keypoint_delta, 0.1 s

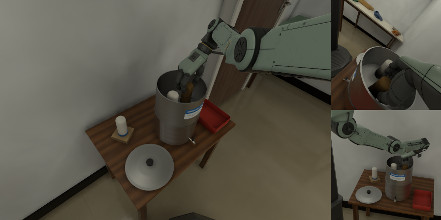R 144 521 622, 0 100 0, -82 0 -57, 43, tips 20 25 149, 31 88 150, 8 86 150, -14 52 67. Base. Camera 1434, 5 74 67, 100 -7 0

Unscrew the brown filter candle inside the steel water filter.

R500501500502500496498500504t500501500i500501500m500501500r500500500 B500500500
